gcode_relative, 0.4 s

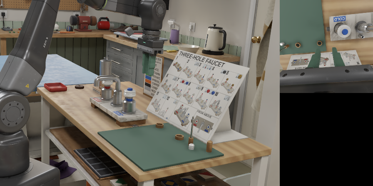R 582 -159 216, -1 1 -100, 46 89 0, 31. Base. Camera -631 -896 495, 82 52 -25, 55 -84 6

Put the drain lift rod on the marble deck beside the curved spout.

G91 G1 X-27.4 Y-87.6 Z-16.7 A-0.2 B-0.2 C0.0 S30.6
